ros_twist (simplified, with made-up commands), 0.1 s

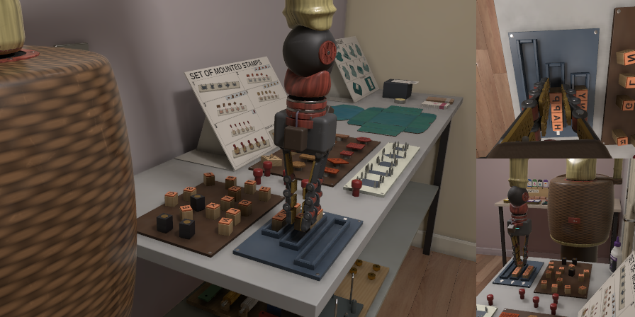R 489 -179 50, 0 0 -100, -5 100 0, 19. Camera -181 -488 395, 79 52 -32, 55 -84 1

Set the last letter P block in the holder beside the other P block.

twist: {linear: {x: 0.012, y: -0.004, z: -0.024}, angular: {x: 0.00, y: 0.00, z: 0.00}}
gripper: {position: 0.011}
